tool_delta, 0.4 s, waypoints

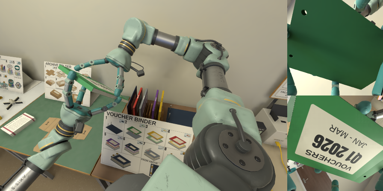R -143 280 370, -51 65 -57, -31 -75 -59, 142, tips 0 -109 127, 95 55 129, -94 54 130. L -159 245 343, 52 -63 57, 84 49 -23, 142, tips 0 92 140, 76 -43 142, -81 -46 139. Base. Head -49 40. Camera 724, 0 65 76, 100 0 0

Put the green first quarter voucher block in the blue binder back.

R500500507500500500500t500504503i496498503m503498502 L501500501500500500500t497478508i491504504m524523510
